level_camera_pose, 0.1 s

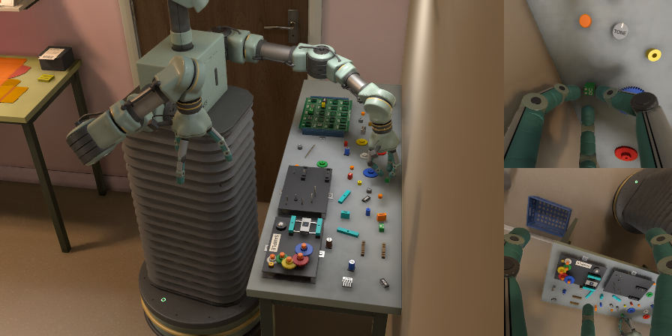R -176 844 1202, 0 100 0, 38 0 93, 142, tips 0 -82 147, 71 41 147, -71 41 147. L 380 1123 1505, 17 98 -10, -99 17 -3, 22, tips 0 19 147, 17 -10 147, -16 -10 147. Base. Camera 1164, -3 59 81, 100 4 0
R456711551500600500538500593142t500500500i500500500m500500500 L595781626517598490401517497022t500500500i500500500m500500500 B500500500

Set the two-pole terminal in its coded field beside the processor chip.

R456711550500600500538500593142 L595784626520598496402520498022
